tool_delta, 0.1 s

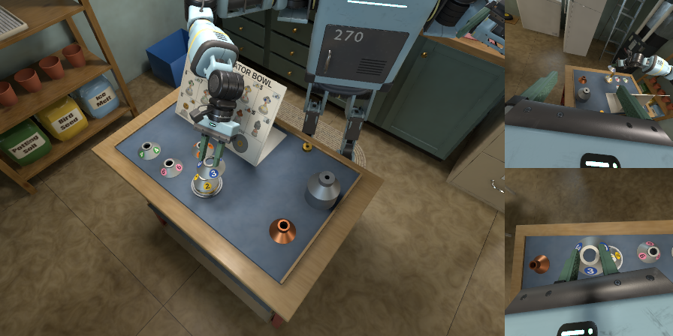R -121 682 489, -26 82 -51, -89 0 46, 35. L 488 382 558, -77 39 -50, -59 -13 80, 110. Base. Camera 903, 0 83 56, 100 0 0

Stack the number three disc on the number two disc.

R486537495496500506490 L500500500500500500500 B500500500
